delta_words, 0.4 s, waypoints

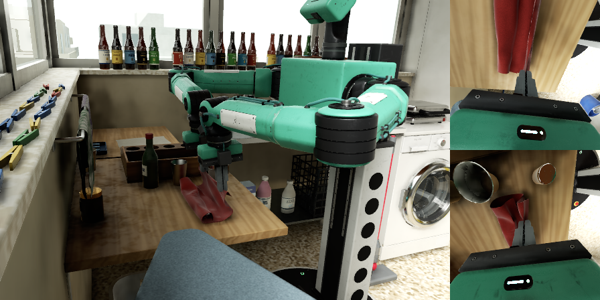R -54 366 1044, 9 100 3, 94 -9 33, 2. L 4 362 883, 9 100 4, 94 -10 32, 2. Camera 450, 1 28 96, 100 -3 0

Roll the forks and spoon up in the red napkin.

R left 43 down 2 near 15 tipaway 1 tipright 3 open 1 L left 47 down 2 near 16 tipaway 1 tipright 3 open 1
